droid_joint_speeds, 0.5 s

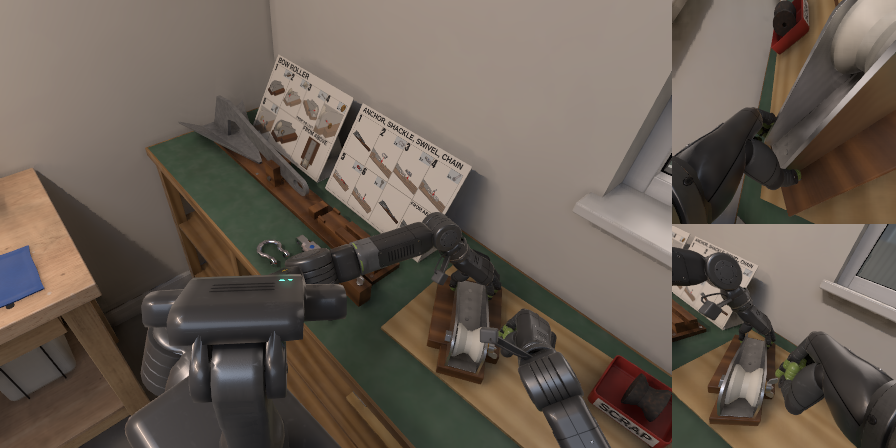R joints 65 41 -64 112 42 -56 61, 532 -55 172, 18 40 -90, 94 21 28, 0, tips 21 44 80, 18 48 125, 6 43 74, -10 40 66, -22 39 60. L joints 69 13 -52 46 67 -61 -44, 675 90 56, 16 10 -98, -48 88 1, 67, tips 15 -9 125, 21 -92 126, 4 -90 125, -13 -90 122, -28 -89 109. Torso joints 297. Base. Camera -58 -176 941, 51 52 -69, 72 -69 1

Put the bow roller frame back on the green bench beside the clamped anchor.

[0.10, -0.26, -0.23, 0.25, -0.68, -0.49, 0.02, 1.00, 0.000, 0.000, 0.000, 0.000, 0.000, 0.000, 0.000, 0.000, 0.000, 0.000, 0.000, 0.000, 0.000, 0.000, 0.000, 0.00, 0.00, 0.00, 0.00, 0.00, 0.00, 0.00, 0.46, 0.000, 0.000, 0.000, 0.000, 0.000, 0.000, 0.000, 0.000, 0.000, 0.000, 0.000, 0.000, 0.000, 0.000, 0.000, 0.001, 0.000, 0.000, 0.000]
